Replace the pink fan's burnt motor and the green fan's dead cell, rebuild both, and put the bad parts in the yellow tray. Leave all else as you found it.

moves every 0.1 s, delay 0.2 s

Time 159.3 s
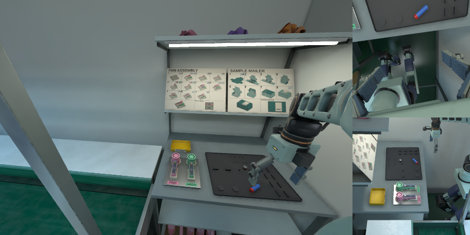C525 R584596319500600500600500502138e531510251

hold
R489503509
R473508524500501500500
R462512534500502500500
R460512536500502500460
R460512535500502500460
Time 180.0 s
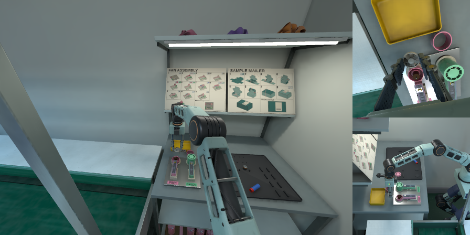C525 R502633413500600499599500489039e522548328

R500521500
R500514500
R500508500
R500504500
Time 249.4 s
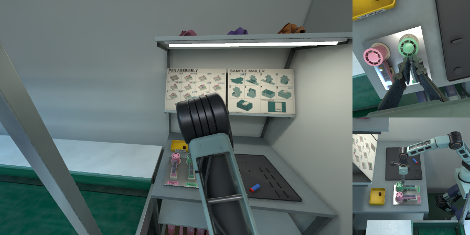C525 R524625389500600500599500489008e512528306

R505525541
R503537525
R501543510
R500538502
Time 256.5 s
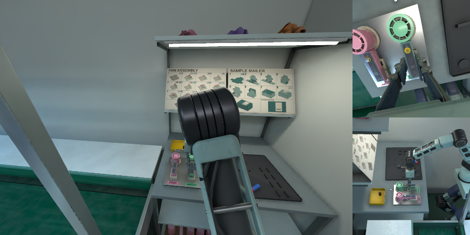C525 R523633374500600500599500489023e513522296

R548497493
R550499493
R549500493
R548502494
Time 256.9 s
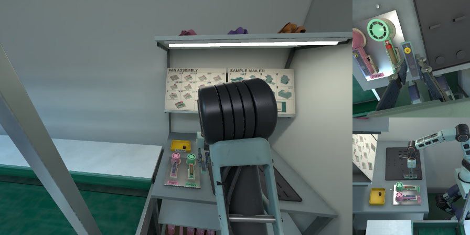C525 R540625369499600500599500489023e520518292

R545511494
R538522495e507508516
R523533497e502510519
R508537499
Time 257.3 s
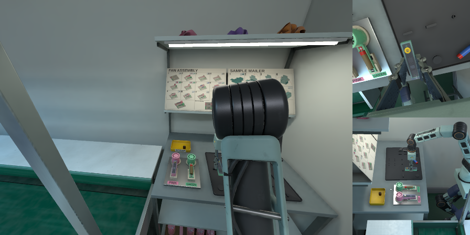C525 R560626366499600500599501489023e526519295

R502533499
R500524500
R500516500
R500509500
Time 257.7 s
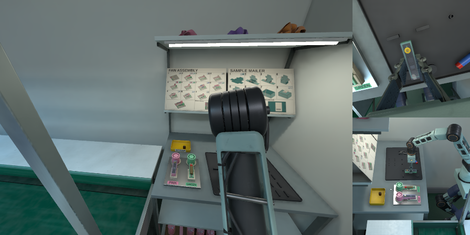C525 R567641365500600499599500489023e527523303

R499503500
R499501500500500500515
hold
hold
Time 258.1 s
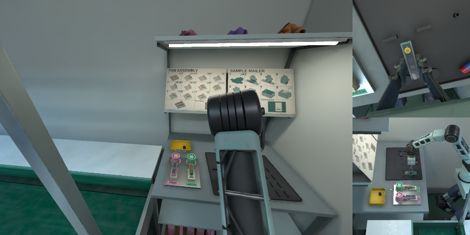C525 R567645366500600500599500489023e528525305

hold
hold
hold
R500480500
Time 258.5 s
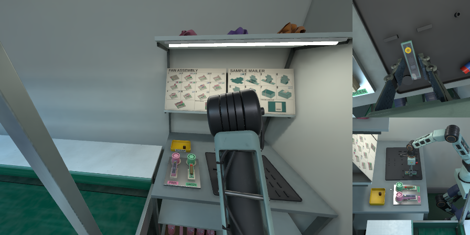C525 R567646365500600500599500489038e528525305

R497460501
R485457505
R473468510500500500484
R462482514
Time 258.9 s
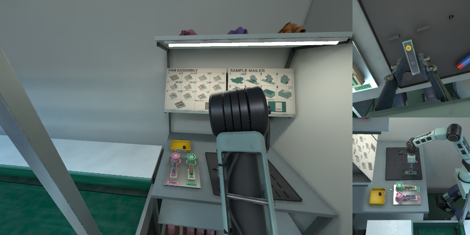C525 R566637366500600500599500489038e527522301

R456494515
R452500517
R452501516e480506505
R454501515
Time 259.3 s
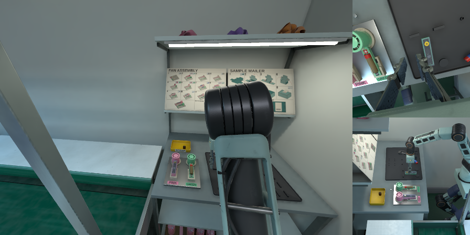C525 R551628371500600500599500489022e523520297

R456502515
R464507513
R472512510
R483514506
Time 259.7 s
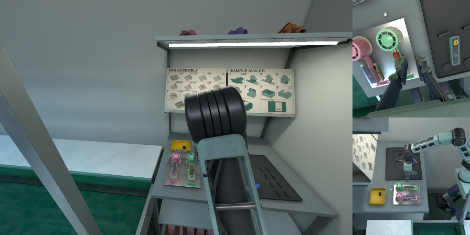C525 R531628378500600500599500489022e514523299

R493511502
R499506500
hold
hold
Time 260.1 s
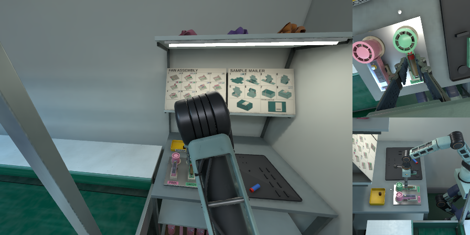C525 R523634381500600500599500489022e511526302

R501500500
hold
hold
hold
